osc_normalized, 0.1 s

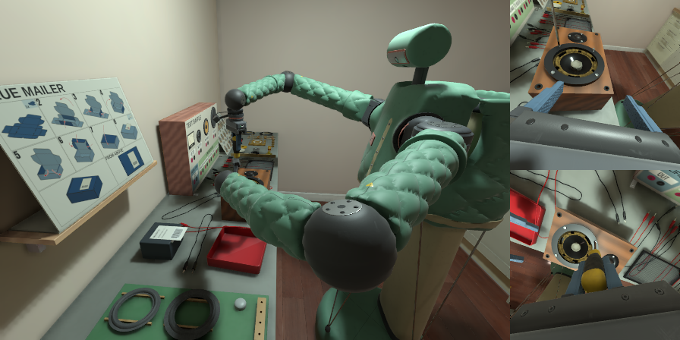R 725 -81 1102, -1 0 -100, 63 -78 0, 29. L 639 103 984, -18 -83 -53, -98 21 0, 110. Base. Camera 495 952 1443, 13 -91 -40, -99 -14 1

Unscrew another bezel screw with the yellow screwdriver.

[-0.001, 0.000, 0.003, 0.000, -0.001, -0.277, 0.65, 0.000, 0.000, 0.000, 0.000, 0.000, 0.000, -1.00, 0.000, 0.000, 0.000]
